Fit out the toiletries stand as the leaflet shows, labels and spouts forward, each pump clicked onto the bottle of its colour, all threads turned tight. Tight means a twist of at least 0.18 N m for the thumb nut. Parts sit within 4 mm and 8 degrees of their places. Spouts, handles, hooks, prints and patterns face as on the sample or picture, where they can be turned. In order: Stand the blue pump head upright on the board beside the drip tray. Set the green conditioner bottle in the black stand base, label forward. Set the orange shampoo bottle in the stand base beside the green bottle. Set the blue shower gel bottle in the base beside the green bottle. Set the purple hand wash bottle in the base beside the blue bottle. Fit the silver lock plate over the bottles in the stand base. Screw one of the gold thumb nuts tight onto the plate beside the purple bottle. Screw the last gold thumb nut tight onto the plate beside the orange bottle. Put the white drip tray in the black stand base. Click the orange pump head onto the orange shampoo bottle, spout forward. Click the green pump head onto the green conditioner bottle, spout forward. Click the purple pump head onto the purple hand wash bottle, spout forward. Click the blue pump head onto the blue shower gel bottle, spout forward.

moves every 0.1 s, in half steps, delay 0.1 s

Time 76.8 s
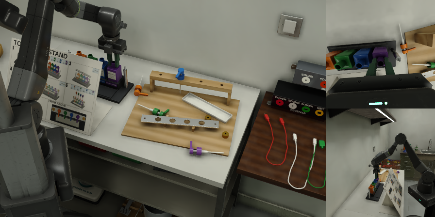C543 R450782627500600500591500458042e409661572

hold
R498492497
R498480497
R499462498
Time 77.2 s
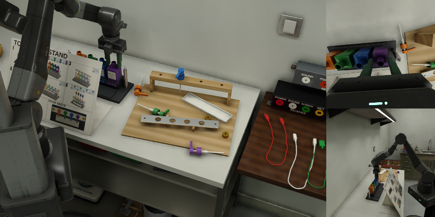C543 R450781627500600500591500458044e409660571

R499442498500500500516
R509442489500504500500
R527458472500514500500
R546484454500524500500
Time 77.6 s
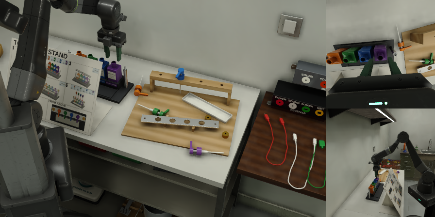C543 R452771625500600500590500456044e408656565

R563508440500532500500
R570524433500538500500
R571528430499538498500
R571526430499538498500
